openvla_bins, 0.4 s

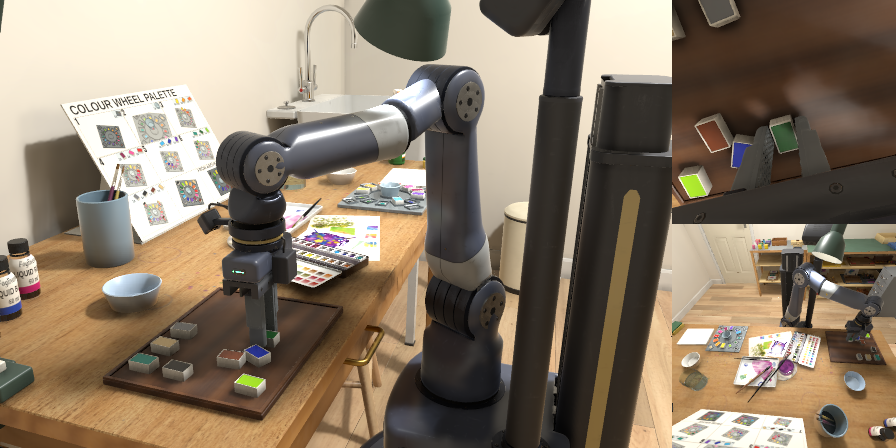R -94 139 772, 2 95 32, 31 -31 90, 24. Base. Camera 402, -1 -95 -32

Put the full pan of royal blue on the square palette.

128 119 125 129 117 124 56 128 128 128
